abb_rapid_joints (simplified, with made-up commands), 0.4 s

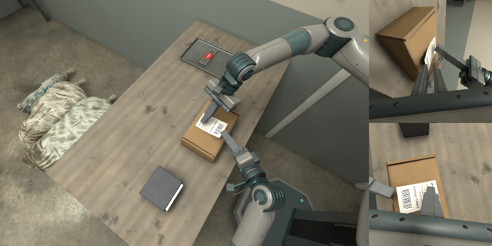R joints 94 27 -95 86 -81 62 -12, 708 -25 958, 14 40 -91, 94 -33 0, 0. L joints 40 29 -51 133 -161 69 144, 605 -5 971, 73 -57 -39, 47 0 88, 14. Torso joints 672. Base. Camera 609 296 1607, 22 -37 -90, -84 -55 2
T_ROB_R: MoveAbsJ [94.0,26.5,-95.2,86.3,-81.1,62.2,-12.5], v10, fine, tool0;
T_ROB_R: g_MoveTo 0.0;
T_ROB_L: MoveAbsJ [39.9,28.5,-50.8,133.1,-161.3,68.9,143.9], v10, fine, tool0;
T_ROB_L: g_MoveTo 14.2;
Set_torso [672.1];
Set_base [0.0,0.0,0.0];

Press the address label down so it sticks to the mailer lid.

T_ROB_R: MoveAbsJ [93.9,28.8,-96.2,93.3,-83.7,60.6,-7.4], v80, fine, tool0;
T_ROB_R: g_MoveTo 0.4;
T_ROB_L: MoveAbsJ [44.0,38.3,-44.7,139.1,-149.1,69.7,145.1], v300, fine, tool0;
T_ROB_L: g_MoveTo 50.8;
Set_base [0.0,-0.1,0.0];
